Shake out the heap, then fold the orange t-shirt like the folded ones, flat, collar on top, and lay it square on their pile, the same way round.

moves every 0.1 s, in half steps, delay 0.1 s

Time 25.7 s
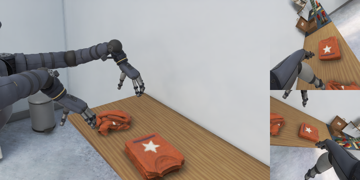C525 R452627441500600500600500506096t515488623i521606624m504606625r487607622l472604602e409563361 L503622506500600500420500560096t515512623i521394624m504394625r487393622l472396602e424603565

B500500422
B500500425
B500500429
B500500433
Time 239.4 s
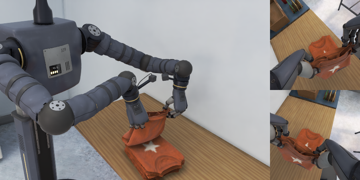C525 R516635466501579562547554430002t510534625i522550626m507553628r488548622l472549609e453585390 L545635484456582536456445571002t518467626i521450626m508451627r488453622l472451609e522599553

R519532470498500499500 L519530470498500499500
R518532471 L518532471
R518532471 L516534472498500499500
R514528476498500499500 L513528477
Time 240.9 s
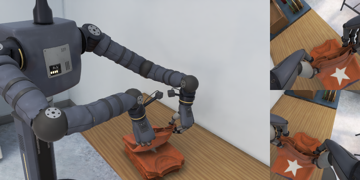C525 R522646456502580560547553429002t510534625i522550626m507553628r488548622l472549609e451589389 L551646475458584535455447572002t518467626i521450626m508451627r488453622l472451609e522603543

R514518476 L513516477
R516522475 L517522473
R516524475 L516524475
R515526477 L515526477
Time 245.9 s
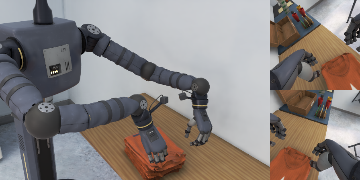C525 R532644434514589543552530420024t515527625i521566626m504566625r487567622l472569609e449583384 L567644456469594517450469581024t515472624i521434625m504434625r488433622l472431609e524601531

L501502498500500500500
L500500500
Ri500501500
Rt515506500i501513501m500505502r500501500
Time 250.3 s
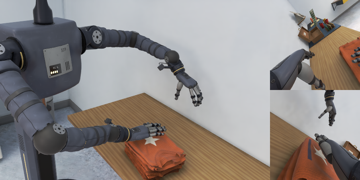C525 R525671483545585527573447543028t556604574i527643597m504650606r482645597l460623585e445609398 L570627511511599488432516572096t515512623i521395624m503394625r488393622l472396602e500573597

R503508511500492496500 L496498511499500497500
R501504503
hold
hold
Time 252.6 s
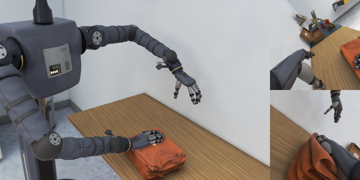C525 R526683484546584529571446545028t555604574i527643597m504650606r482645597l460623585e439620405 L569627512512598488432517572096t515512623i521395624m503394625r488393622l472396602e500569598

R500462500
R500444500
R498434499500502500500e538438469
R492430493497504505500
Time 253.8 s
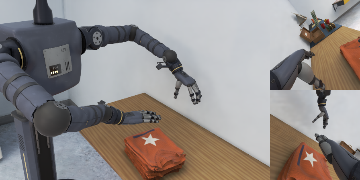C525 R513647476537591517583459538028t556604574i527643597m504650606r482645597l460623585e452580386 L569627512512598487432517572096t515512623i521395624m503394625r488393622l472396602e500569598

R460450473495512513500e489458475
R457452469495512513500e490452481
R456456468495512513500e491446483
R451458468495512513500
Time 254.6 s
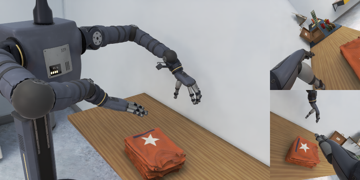C525 R494630462522597506595478524028t556604574i527643597m504650606r482645597l460623585e445562378 L569627512512598487432517572096t515512623i521395624m503394625r488393622l472396602e500569598

hold
hold
hold
hold
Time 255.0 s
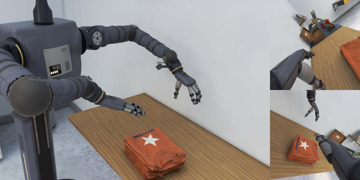C525 R493629461520598505595479523028t556604574i527643597m504650606r482645597l460623585e445562377 L569627513512598488432517572096t515512623i521395624m503394625r488393622l472396602e500569598

hold
hold
hold
hold
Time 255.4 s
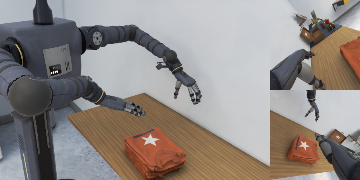C525 R493629461520598505595479523028t556604574i527643597m504650606r482645597l460623585e445562377 L569627512512598488432517572096t515512623i521395624m503394625r488393622l472396602e500569598

hold
hold
hold
hold
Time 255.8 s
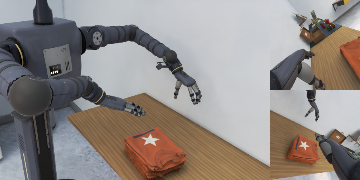C525 R493629461520598505595479523028t556604574i527643597m504650606r482645597l460623585e445562377 L569627512512598488432517572096t515512623i521395624m503394625r488393622l472396602e500569598

done
